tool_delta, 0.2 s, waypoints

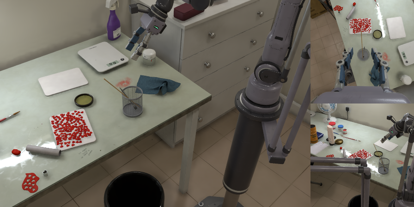R -66 626 996, -55 81 -19, -33 0 94, 53. Camera 917, 1 66 75, 100 -2 0

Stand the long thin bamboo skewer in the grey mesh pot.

R501500494500500500500
